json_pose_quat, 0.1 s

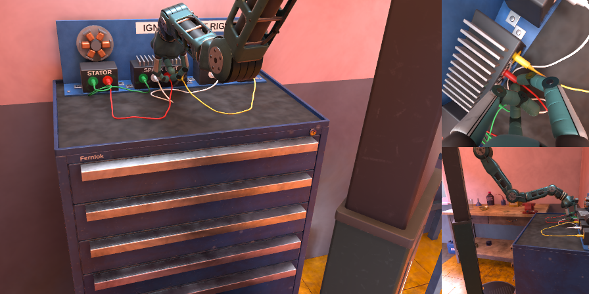R 587 -278 1009, 23 -27 -94, -79 51 -34, 18, tips 0 29 105, 10 6 148, -10 6 148. Base. Camera -200 643 1418, 48 -74 -47, -82 -56 5
{"arm": {"position": [0.587, -0.278, 1.009], "rotation": [0.037, -0.464, 0.868, -0.174], "gripper": 0.018, "thumb": [0.000, 0.029, 0.105], "index": [0.010, 0.006, 0.148], "middle": [-0.010, 0.006, 0.148]}, "base": [0.000, 0.000, 0.000]}

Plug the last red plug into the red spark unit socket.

{"arm": {"position": [0.588, -0.280, 1.009], "rotation": [0.037, -0.463, 0.868, -0.175], "gripper": 0.028, "thumb": [0.000, 0.029, 0.104], "index": [0.018, 0.010, 0.147], "middle": [-0.018, 0.010, 0.147]}}
